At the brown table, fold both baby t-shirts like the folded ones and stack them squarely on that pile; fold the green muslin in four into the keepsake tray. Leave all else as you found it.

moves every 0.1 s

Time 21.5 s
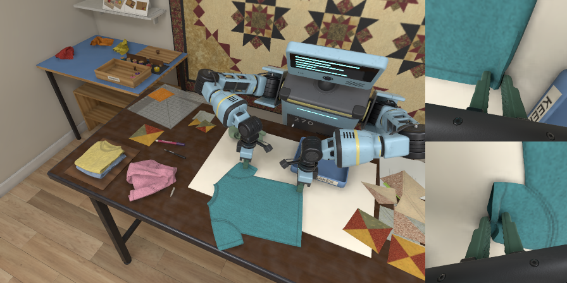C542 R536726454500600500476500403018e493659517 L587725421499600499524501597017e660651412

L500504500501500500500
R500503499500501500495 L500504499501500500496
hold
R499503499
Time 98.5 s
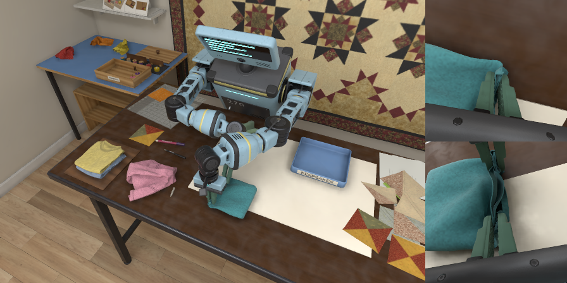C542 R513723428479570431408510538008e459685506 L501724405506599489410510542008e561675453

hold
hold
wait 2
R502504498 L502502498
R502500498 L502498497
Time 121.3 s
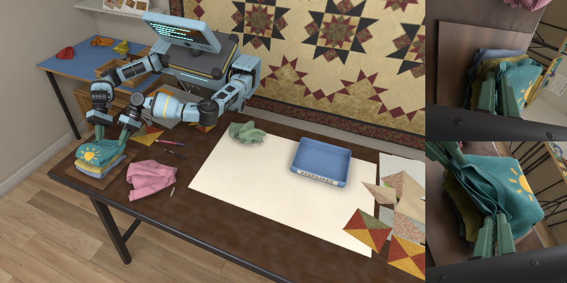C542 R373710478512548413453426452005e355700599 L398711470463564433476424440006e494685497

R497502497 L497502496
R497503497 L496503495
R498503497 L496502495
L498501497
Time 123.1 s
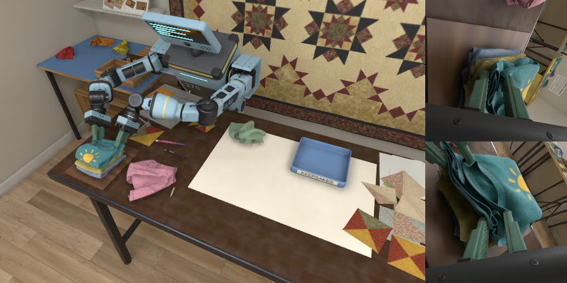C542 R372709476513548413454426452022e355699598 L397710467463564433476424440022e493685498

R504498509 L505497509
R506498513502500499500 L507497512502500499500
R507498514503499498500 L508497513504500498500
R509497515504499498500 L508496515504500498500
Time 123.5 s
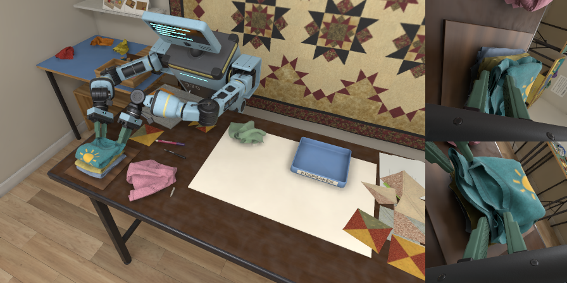C542 R375708482514550415453427450022e354699602 L399709472463567435475426438022e494684497

R509495517505499499500 L509494516504500497500
R509491517506498498500 L509491516506500496500
R508488516507497497500 L509488516507500496503
R508485515508497496500 L508485515509501495500
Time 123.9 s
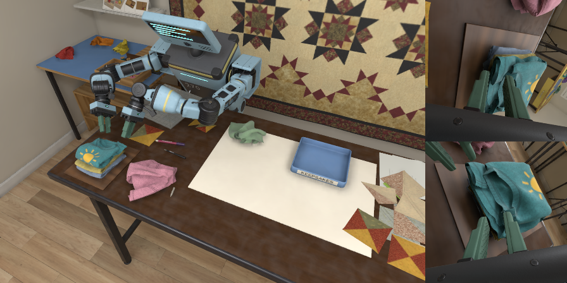C542 R378705489518557420452434442022e352696605 L403705480467574441472433432025e495682496

R508481514510497496504 L508481514510501494500e496484503
R507477512511496495500 L507477512511500494500e494480505
R506474510512496495506 L506475509511500494505
R505473509512496495500 L504473507512500493500
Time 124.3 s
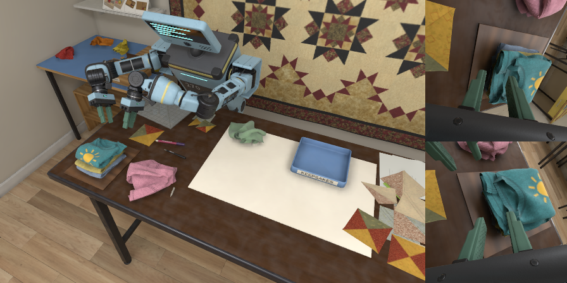C542 R381695495526568431452448430030e352688601 L406696485473585455466447422030e493674498

R504473507511496495500 L503474506511500493500
R502483504507497497500 L502484504507501496500
R501495501502499499500 L501495501
hold
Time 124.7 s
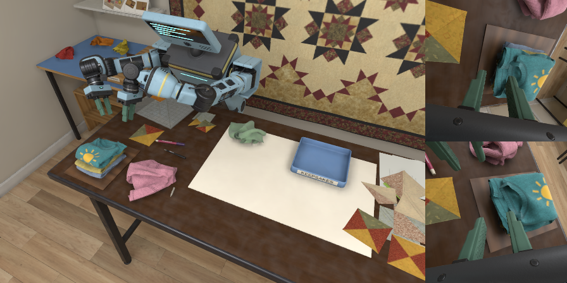C542 R382688497532573440452458423030e354683597 L407688487478591465463459417030e489669501

hold
R499500496501503499503 L501499499499501500500
R498500493502506498508 L503499497499504499500
R498500491503508498500 L505500496500505498500
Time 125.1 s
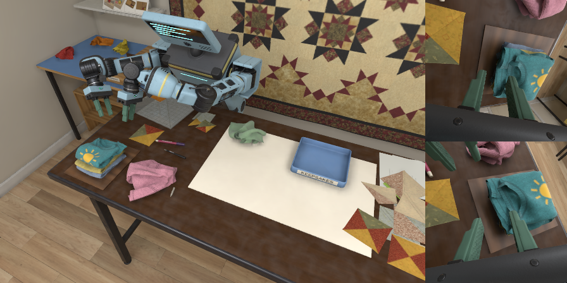C542 R382688495530574440448459425038e354682595 L407688486478591465460458418030e490669501

R498501490503509498505 L506500496500506498500
R498501490502509498500 L506500496500507497500
R498501489502509497506 L506499496500508497503
R497501488503510497500 L506499495499508498500
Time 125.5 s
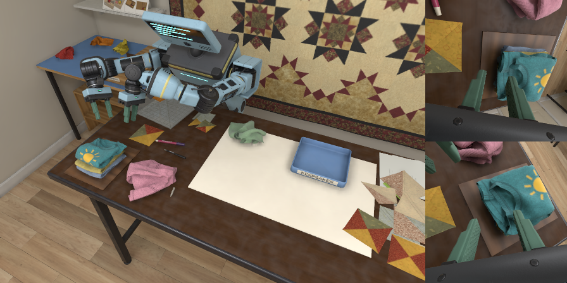C542 R381688490525575439437465431049e356681592 L410688485478592467450460423032e493669499

R497501488503511497506 L507499494499509498500
R498501488503511497500 L508500494499510497500
R497502488502512497506e504494492 L508500494499510497500
R497502487502512497500e505492490 L507500494499511497500
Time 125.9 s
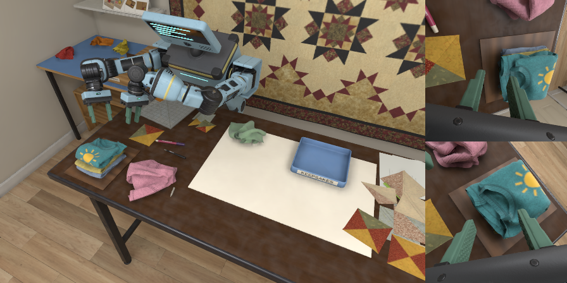C542 R380689485518577439424471441061e358679587 L414688482477592469438462432033e496669497

R497501487502512497505 L508500493498511497500
R497502486502512496500 L509499492498512497500
R497503486502513496505 L509500491498513496500
R497503487502513497500 L508500491498513496500
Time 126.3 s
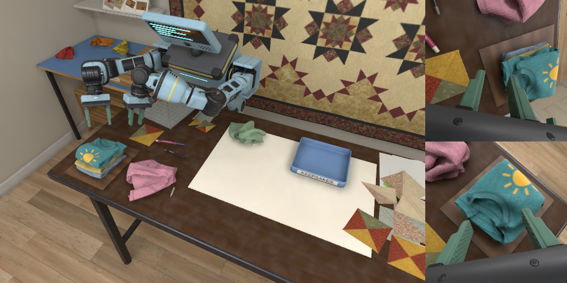C542 R379690479511578439413478456071e361677582 L417688479476593471424464446033e500669494

R497503487501512497504 L508500491498514497500
R497503487501512497500 L509499490498515497500
R497503486501513497503 L509500490497515497500
R497503486501513497500 L509500490497515497500
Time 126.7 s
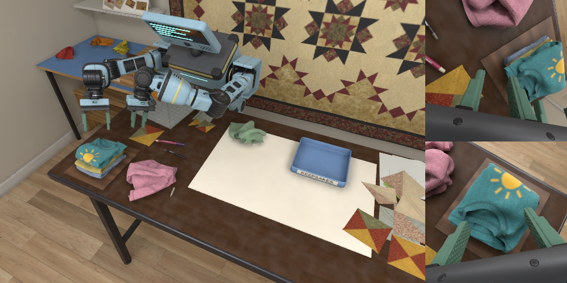C542 R377691473503579439405483473078e365675577 L421687475475593473412466466033e505669492

R497503487500512497500 L509500490497515497500
R497503488500512497500 L510500489496516497500
R497504488500512497500 L509500489496516497500
R497504488500512497500 L509500488496516497500
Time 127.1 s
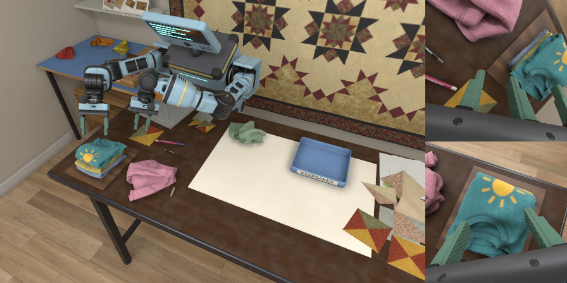C542 R376693467496580440401488491078e369674572 L426687470473593475405470490033e510669489

R497504488500511497500 L509500489496516498500
R497504489500511498500 L509501488496517498500
R497504489500511498500 L508501488496517497500
R497504489500510498500 L508502487495517497500
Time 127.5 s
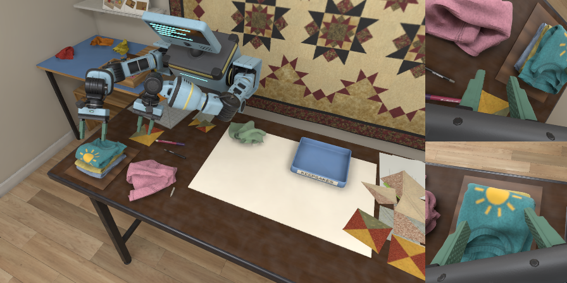C542 R375694462489580442401492508078e374674567 L430688465471593476405474516033e514670487

R498505490500510498500 L508502487495517498500
R498505491499510498500 L508502486495517498500
R498505491499509498500 L507502485494517498500
R497505491499508498500 L506503485494517498500
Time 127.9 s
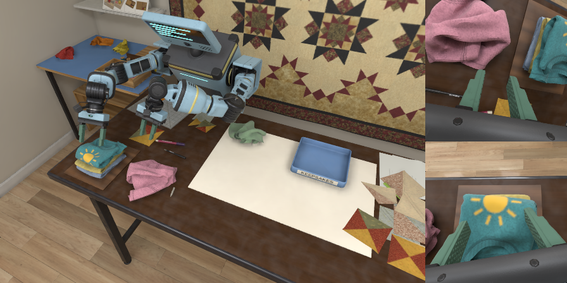C542 R374697458483581443403495522078e379673563 L433689459468592477412480542033e519671486

R498505491499508499500 L506504486494517497500
R499505492500507499500 L506503486494516498500
R498504493500507499500 L506502486495515498500
R498504494499507499500 L505502487495515498500
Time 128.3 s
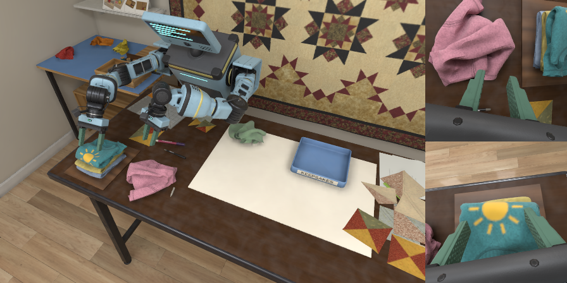C542 R373699454478581445406498534078e384673559 L436690453466591477424488564033e522672485

R499505494499506499500 L504503488494514498500
R498505495499506499500 L504503488495513499500
R499504495499505499500 L504502489495512499500
R499503495500504499500 L504502490495511499500
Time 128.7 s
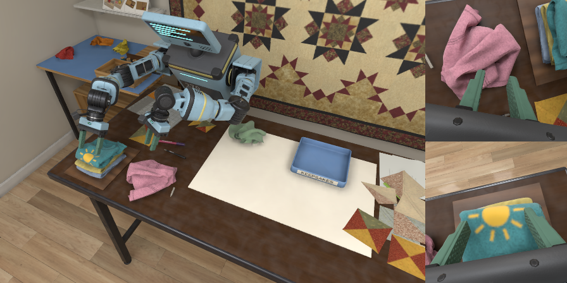C542 R372701452475580446409500542078e388673557 L438691447464590477439496579033e524672484

R499503496500504500500 L503502492496509499500
L502501495498505499500
R499501499
hold
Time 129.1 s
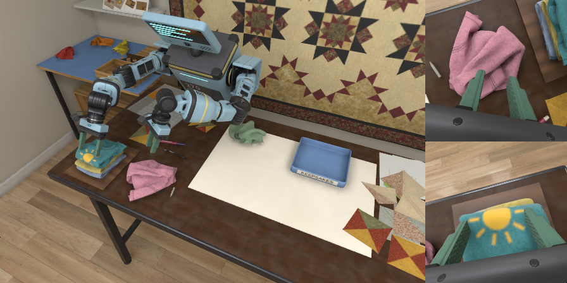C542 R372702450473580447411500545078e390673555 L439692445463590477446500584033e525673484

hold
hold
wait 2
L500499500
hold
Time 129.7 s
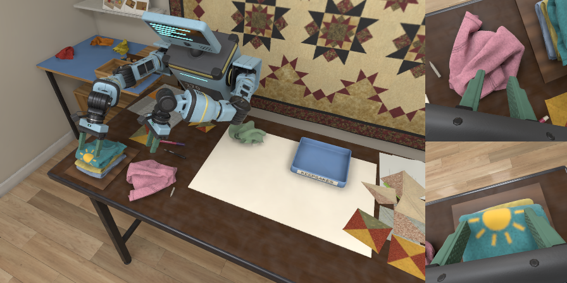C542 R372702450473580447411500545078e390673555 L439691445463590477446500584033e525673484

hold
hold
R500503500
R500507500
R500509500
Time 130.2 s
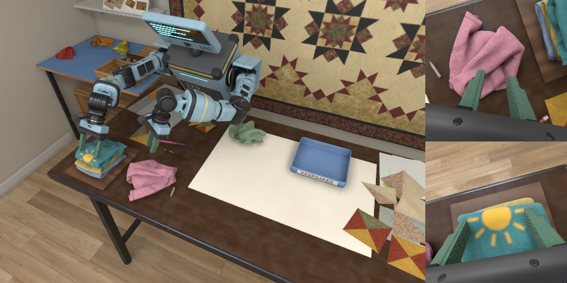C542 R372704450473580447411500545078e390674555 L439691445463590477446500584033e525672484

R500509500
R500509501
R500509501
R500508501
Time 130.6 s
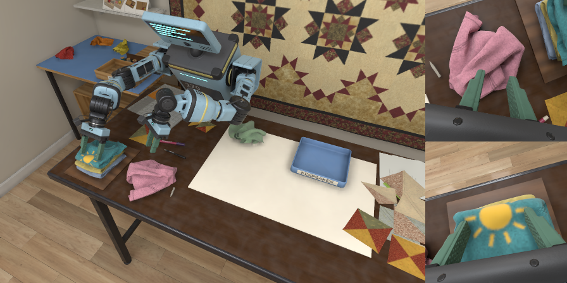C542 R372707451473580447411500545078e389676556 L439691445463590477446500584033e525672484

R501506501
R502505503
R503505505
R503503507
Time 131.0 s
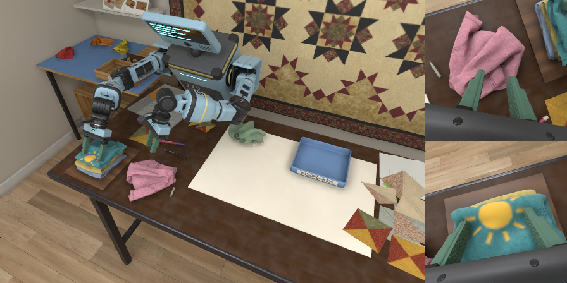C542 R373709452473580447411500545078e386678557 L439691445463590477446499584033e525672484

R503502507
R503501506
R503501505
R503500504
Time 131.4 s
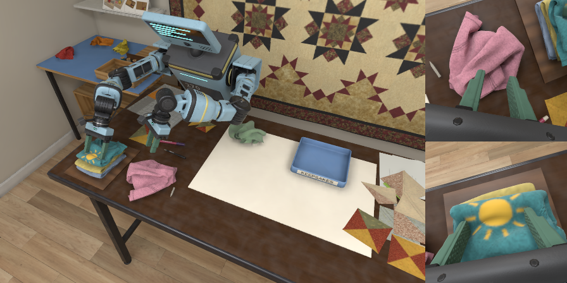C542 R375710455473580447411500545078e383679560 L439691445463590477446499584033e525672484

R502500504
R502500504
R502500504
R502500503
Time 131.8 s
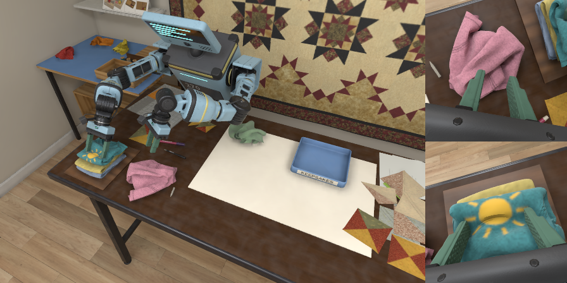C542 R375709457473580446411500545078e381679561 L439691445463590477446499584033e525672484

R501501502
hold
R500500501
hold
hold
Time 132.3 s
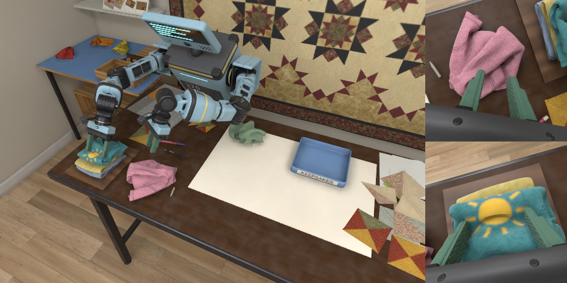C542 R376710457473580447411500545078e380679561 L439691445463590477446500584033e525672484

R500495500500500500497
R501490501501499500495
R502486502502498500500
R504484502502497501494
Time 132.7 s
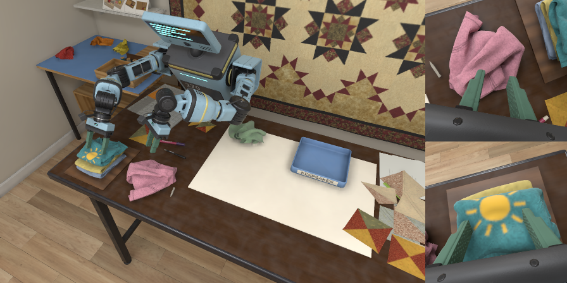C542 R376705458474581447410499543068e381677561 L439691445463590477446500584033e525672484

R505482503503496502500
R507481505505495502494
R511480506507493501500
R515480506508491501494
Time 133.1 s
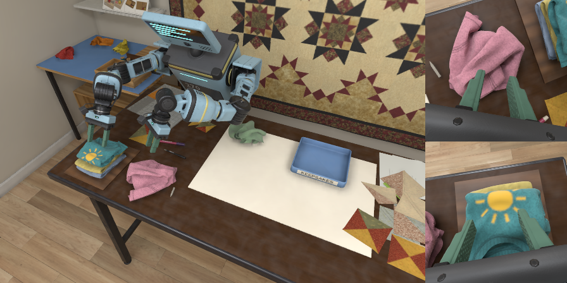C542 R380697460477585452406493534056e383671560 L439691445463590477446500584033e525672484

R517481507509490502500
R519483508510489502495
R518485508509490501500
R516488507508491501500
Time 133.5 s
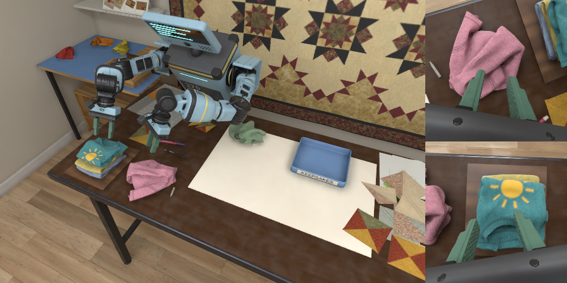C542 R388689463481590461402487518050e388665558 L439691445463590477446500584033e525672484

R508493504
hold
R500500500500500500500
hold
R500500500
